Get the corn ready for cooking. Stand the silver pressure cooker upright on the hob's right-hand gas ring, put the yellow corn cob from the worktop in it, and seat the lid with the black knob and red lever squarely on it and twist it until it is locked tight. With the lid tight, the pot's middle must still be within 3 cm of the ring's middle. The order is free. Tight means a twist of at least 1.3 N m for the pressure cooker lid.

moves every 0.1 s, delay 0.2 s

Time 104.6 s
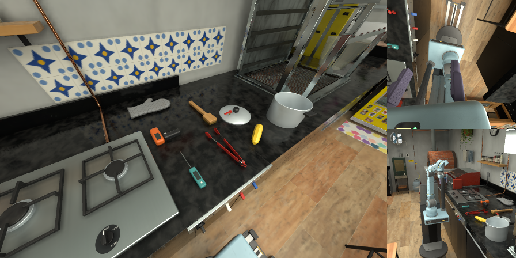C545 R606535264505600501585496447072e552516208 E558545

hold
R500498500
R500491500e500491500
R500483500e500482500
R500477500e500478500
R500474500e502479502
R500476500e501479501
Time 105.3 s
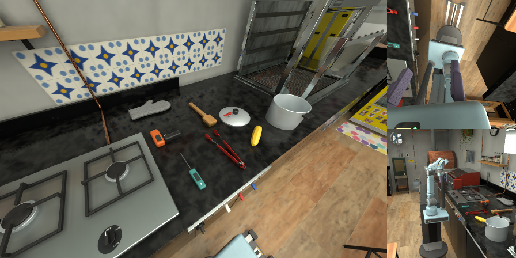C545 R606535264505600501585496447072e552517208 E558545

R500477500e500479501
R500480500e500480500
R501481500e500480500
R500483500e499480499
R500486500e498479497
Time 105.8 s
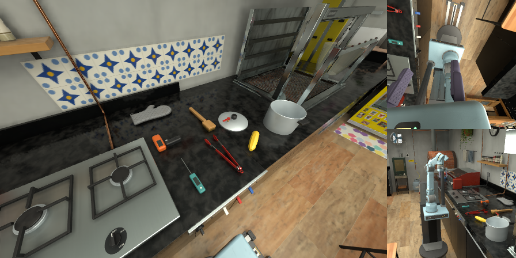C545 R606533264505600501585496447072e553516209 E558545

hold
hold
hold
hold
hold
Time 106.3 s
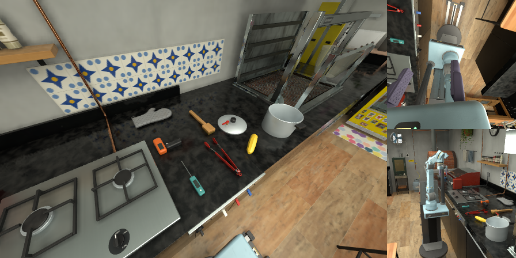C545 R606536264505600501585496447072e552516208 E558545

hold
B506500504
B516500510
B528500517
B539499524
R501500500 B547498530
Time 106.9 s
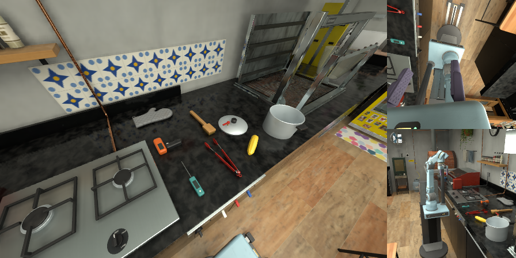C545 R606535264505600501585496447072e551516207 E558545

B555498534
B560496537
B564493540
B564492540
B562490540
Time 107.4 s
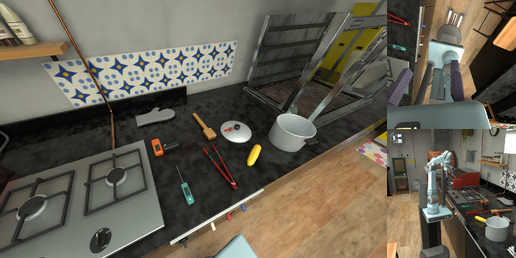C545 R606535264505600501585496447072e553516208 E558545

B558488538
B553488534
B547488530
B538489525
B528492519
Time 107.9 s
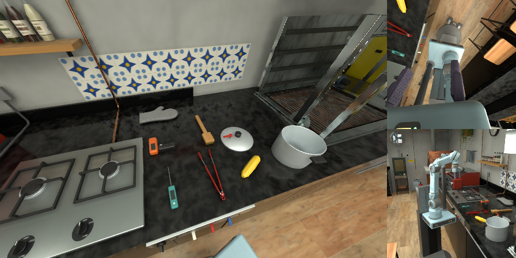C545 R606535264505600501585496447072e552516208 E558545

B517495511
hold
hold
hold
hold
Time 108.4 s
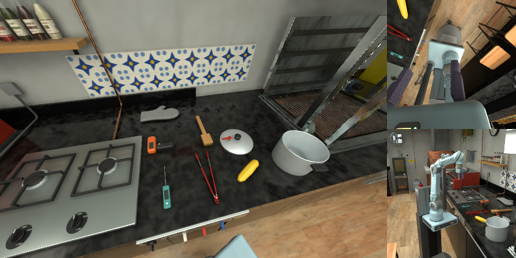C545 R606535264505600501585497447072e552516208 E558545

hold
hold
hold
E492501
E470504
E437509
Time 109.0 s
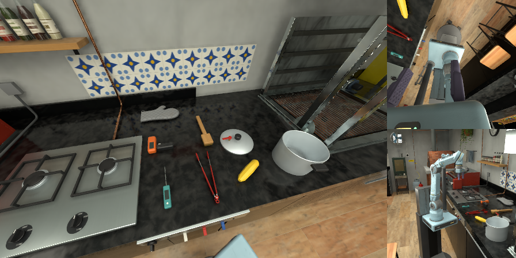C545 R606535264505600501585496447072e552516208 E558545

E404514
E380517
E371518
E376517
E399514
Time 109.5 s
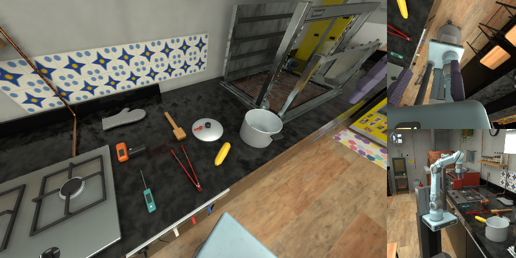C548 R586534300504600502598496479072e555515229 E538548

E433510
hold
hold
hold
hold
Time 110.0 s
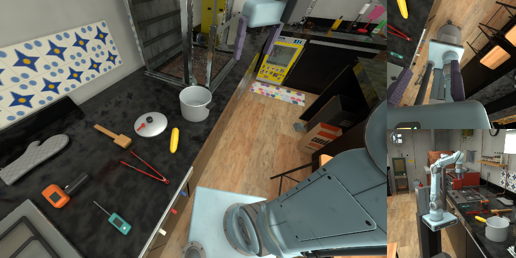C552 R540533335502600504596496529072e547513258 E509552

hold
hold
R495507505501499501500
R489515512502498501500
R481525520502496502500
R476533526503495503500
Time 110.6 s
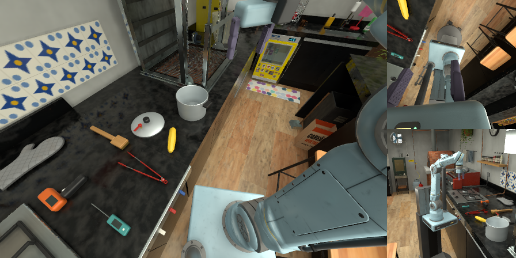C552 R537535337502600505595497531072e547513259 E508552

R474536528504495503500
R473536528505495503500
R473537529505495503500
R472538529505494504500
R472537529505494504500
